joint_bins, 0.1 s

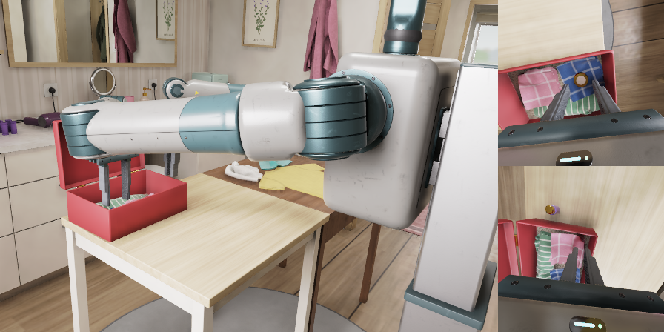R joints 80 15 -79 71 -100 92 141, 711 -46 133, -1 6 -100, -100 -5 0, 15. L joints 79 20 -84 67 80 -87 46, 739 139 89, 1 0 -100, 1 100 0, 54. Torso joints 720. Base. Camera -161 769 534, 55 -78 -30, -80 -59 7

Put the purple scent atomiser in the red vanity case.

128 128 128 128 128 128 128 29 130 128 130 130 129 124 129 108 128 128 128 128
